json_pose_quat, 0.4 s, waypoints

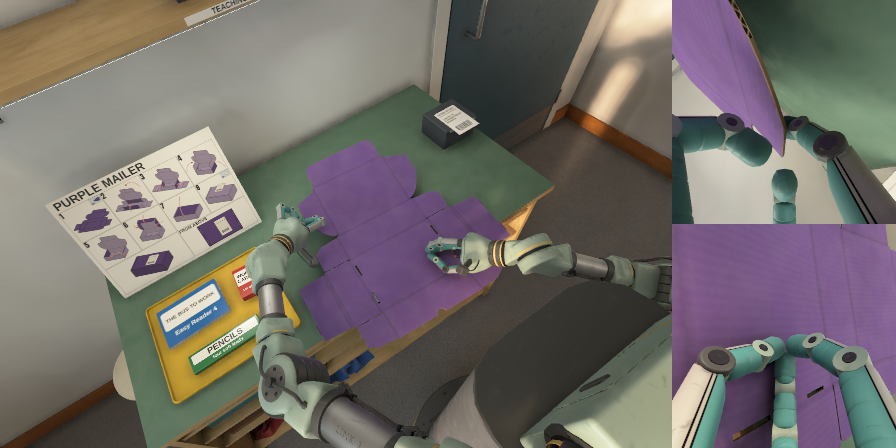R 479 -75 840, 73 48 -49, 68 -58 44, 3, tips 0 -8 146, 10 5 147, -7 6 146. L 742 145 885, 60 -64 -49, -17 49 -85, 9, tips 0 0 147, 17 -9 108, -17 -9 108. Base. Camera 158 291 1670, 54 -21 -82, -53 -84 -13
{"right": {"position": [0.479, -0.075, 0.840], "rotation": [0.013, -0.733, -0.456, -0.505], "gripper": 0.003, "thumb": [0.000, -0.008, 0.146], "index": [0.010, 0.005, 0.147], "middle": [-0.007, 0.006, 0.146]}, "left": {"position": [0.742, 0.145, 0.885], "rotation": [0.235, -0.228, 0.832, -0.448], "gripper": 0.009, "thumb": [0.000, 0.000, 0.147], "index": [0.017, -0.009, 0.108], "middle": [-0.017, -0.009, 0.108]}, "base": [0.000, 0.000, 0.000]}

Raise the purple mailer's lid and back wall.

{"right": {"position": [0.477, -0.075, 0.831], "rotation": [0.016, -0.735, -0.459, -0.499], "gripper": 0.014, "thumb": [0.000, -0.018, 0.149], "index": [0.009, 0.006, 0.147], "middle": [-0.015, 0.003, 0.147]}, "left": {"position": [0.706, 0.146, 0.955], "rotation": [0.279, 0.010, 0.892, -0.356], "gripper": 0.011, "thumb": [0.000, -0.003, 0.145], "index": [0.017, -0.009, 0.109], "middle": [-0.017, -0.009, 0.109]}, "base": [0.000, 0.000, -0.001]}
